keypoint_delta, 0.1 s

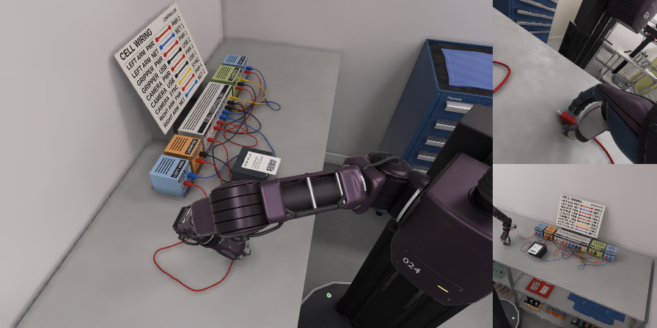R -32 814 425, 5 98 18, 97 0 -26, 25, tips 13 20 105, 20 58 106, 6 58 105, -8 34 55, -18 33 50. Base. Camera 831, 0 73 68, 100 0 0

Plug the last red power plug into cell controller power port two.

R500502501510500497490500502t500506500i500494500m500495500r500500500l500500499 B500500500
